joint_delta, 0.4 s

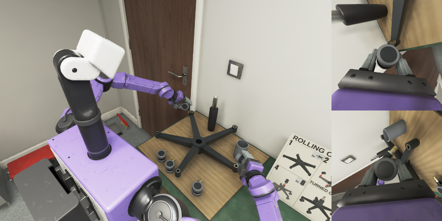R joints 117 95 45 122 130 14 42, 520 -273 200, 71 61 -35, -42 -4 -91, 53. L joints 107 36 51 78 92 25 -103, 718 187 158, 63 -31 -71, -40 65 -64, 52. Torso joints 746. Base. Camera -94 -414 904, 57 55 -62, 68 -74 -3

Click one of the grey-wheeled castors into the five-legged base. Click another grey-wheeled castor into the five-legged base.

R423379475521622183780490 L499457475459429447477490 B500500500
